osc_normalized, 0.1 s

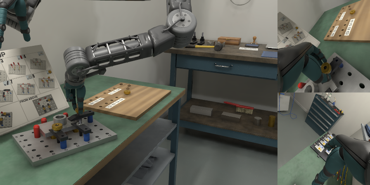R 635 -48 371, 0 0 -100, 100 0 0, 96, tips 15 -12 123, 21 106 124, 4 106 125, -13 107 122. L 338 -31 83, 0 2 -100, 81 59 1, 36, tips 15 -21 125, 23 -73 126, 6 -72 125, -10 -40 62. Base. Camera 1220 391 471, -92 -21 -32, -22 97 1

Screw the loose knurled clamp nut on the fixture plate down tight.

[0.000, 0.000, 0.000, 0.000, 0.000, 0.000, -1.00, 0.000, 0.000, 0.000, 0.000, 0.000, 0.000, 0.000, 0.000, 0.000, 0.000, 0.000, 0.000, -0.005, 0.001, -0.002, 0.001, -0.007, 0.333, 0.45, 0.006, -0.006, 0.003, 0.000, 0.000, 0.000, 0.000, 0.000, 0.000, 0.000, 0.000, 0.000, 0.000, 0.000, 0.000]
